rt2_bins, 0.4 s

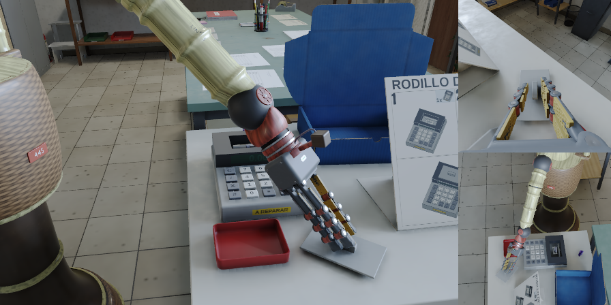R 920 -75 43, 66 -20 -73, -29 -96 0, 30. Camera 880 -623 489, -26 84 -48, 96 28 -2

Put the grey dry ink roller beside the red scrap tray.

0 127 129 142 128 128 126 192
